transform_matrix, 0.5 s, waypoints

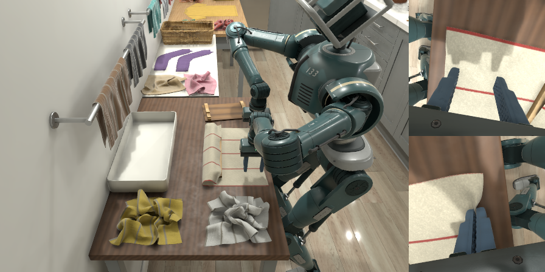R 262 -101 13, 6 1 -100, -100 0 -6, 2. L 293 147 40, 2 0 -100, 100 -1 2, 48. Base. Camera 457 972 819, 1 -80 -61, -100 0 -2
right matrix: 0.000 -0.998 0.057 0.262 -1.000 0.000 0.007 -0.101 -0.007 -0.057 -0.998 0.013; gripper: 0.002
left matrix: 0.006 1.000 0.025 0.293 1.000 -0.006 0.004 0.147 0.004 0.025 -1.000 0.040; gripper: 0.048
base: 0.000 0.000 0.000

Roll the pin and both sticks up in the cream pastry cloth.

right matrix: 0.000 -0.998 0.063 0.262 -1.000 0.001 0.005 -0.101 -0.005 -0.063 -0.998 0.013; gripper: 0.000
left matrix: 0.006 1.000 0.025 0.281 1.000 -0.006 0.003 0.147 0.003 0.025 -1.000 0.033
